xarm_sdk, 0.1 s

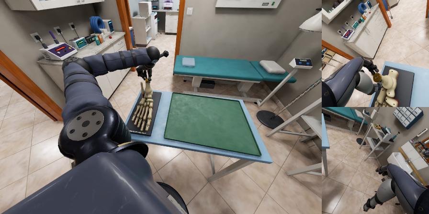R 384 -492 285, 0 0 -100, 99 -17 0, 96, tips 15 -12 123, 21 106 124, 4 106 125, -13 107 122, -28 104 102. L 421 595 189, 1 0 -100, -1 -100 0, 31, tips 15 -24 125, 24 -70 126, 6 -70 125, -10 -41 66, -21 -39 60. Base. Head 51 48. Camera 100 61 591, 43 52 -74, 77 -63 0
right.set_servo_cartesian([383.9, -492.3, 284.6, 179.9, -0.2, 80.2])
right.set_gripper_position(850)
right.move_thumb(14.9, -12.1, 123.1)
right.move_index(21.1, 105.7, 124.2)
right.move_middle(3.9, 106.3, 125.3)
right.move_ring(-12.5, 106.7, 121.6)
right.move_little(-28.2, 104.4, 102.2)
left.set_servo_cartesian([421.3, 595.3, 188.8, 179.9, -0.8, -0.8])
left.set_gripper_position(276)
left.move_thumb(14.9, -24.0, 124.8)
left.move_index(23.5, -70.4, 125.9)
left.move_middle(6.3, -69.9, 125.5)
left.move_ring(-9.7, -40.6, 66.5)
left.move_little(-21.4, -38.8, 59.7)
base.move(0.0, 0.0, 0.0)
head.move(50.6, 47.6)

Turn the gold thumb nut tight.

right.set_servo_cartesian([383.6, -492.1, 284.7, 179.9, -0.3, 80.3])
right.move_thumb(14.9, -12.0, 123.1)
left.set_servo_cartesian([420.9, 595.6, 188.4, 180.0, -0.1, 25.5])
left.set_gripper_position(275)
left.move_thumb(15.0, -24.0, 124.9)
left.move_index(23.5, -69.4, 125.8)
left.move_middle(6.2, -70.0, 125.5)
left.move_ring(-9.8, -40.8, 66.1)
left.move_little(-21.2, -38.8, 59.7)
head.move(50.5, 47.6)
